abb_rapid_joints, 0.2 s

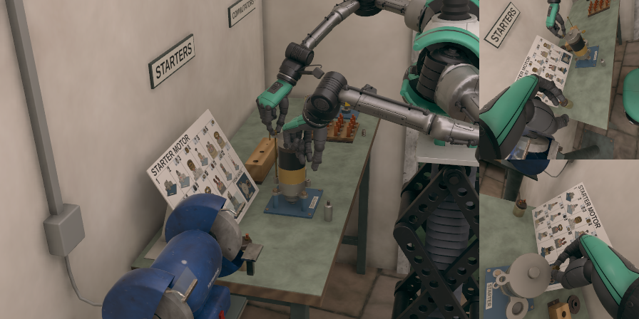R joints 103 37 -114 108 79 -36 25, 456 -5 241, 0 0 -100, 60 80 0, 0, tips 14 36 124, 16 57 125, 7 44 63, -10 41 57, -22 41 52. L joints 102 120 -91 130 116 -72 -41, 273 370 343, 0 -1 -100, -64 77 -1, 24, tips 15 -27 124, 23 -67 125, 6 -66 125, -10 -41 66, -21 -39 60. Torso joints 394. Base. Camera 5 1592 956, 30 -85 -44, -95 -31 -5
T_ROB_R: MoveAbsJ [103.0,36.7,-114.2,107.5,79.2,-36.2,24.7], vmax, fine, tool0;
T_ROB_R: g_MoveTo 0.0;
T_ROB_R: Set_thumb [13.9,36.4,124.1];
T_ROB_R: Set_index [16.0,57.1,125.0];
T_ROB_R: Set_middle [6.8,44.3,63.5];
T_ROB_R: Set_ring [-9.9,41.2,57.2];
T_ROB_R: Set_little [-21.6,41.0,51.6];
T_ROB_L: MoveAbsJ [102.3,120.3,-90.7,130.2,115.8,-72.2,-41.4], vmax, fine, tool0;
T_ROB_L: g_MoveTo 24.4;
T_ROB_L: Set_thumb [14.7,-27.4,124.0];
T_ROB_L: Set_index [23.4,-67.2,125.0];
T_ROB_L: Set_middle [6.2,-66.5,124.7];
T_ROB_L: Set_ring [-9.8,-40.5,66.0];
T_ROB_L: Set_little [-21.1,-39.2,59.8];
Set_torso [393.9];
Set_base [0.0,0.0,0.0];

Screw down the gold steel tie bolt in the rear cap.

T_ROB_R: MoveAbsJ [102.4,35.1,-112.8,111.8,60.7,-46.8,57.8], vmax, fine, tool0;
T_ROB_R: Set_thumb [16.9,50.0,119.3];
T_ROB_R: Set_index [17.9,45.5,121.0];
T_ROB_R: Set_middle [6.8,44.1,63.4];
T_ROB_R: Set_ring [-10.5,41.7,56.7];
T_ROB_R: Set_little [-21.2,41.0,51.6];
T_ROB_L: MoveAbsJ [102.5,120.3,-90.4,130.1,115.9,-72.4,-41.3], vmax, fine, tool0;
T_ROB_L: g_MoveTo 24.6;
T_ROB_L: Set_thumb [14.5,-27.3,124.0];
T_ROB_L: Set_middle [6.2,-66.6,124.7];
T_ROB_L: Set_little [-20.8,-39.2,59.9];
Set_torso [392.9];
Set_base [-0.1,0.2,0.0];
